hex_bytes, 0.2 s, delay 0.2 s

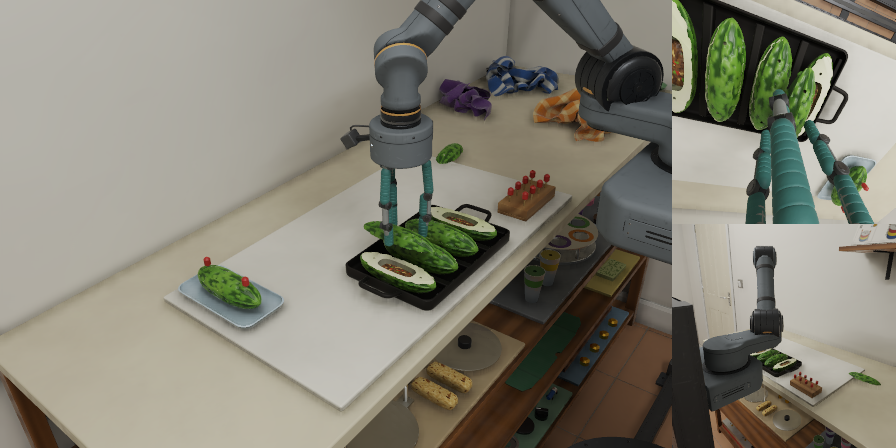R 81 570 941, 0 100 1, 33 1 -95, 57. Base. Camera 671, -3 51 86, 100 6 0

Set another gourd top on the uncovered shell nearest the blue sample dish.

7E683182A8008008008FB800800800
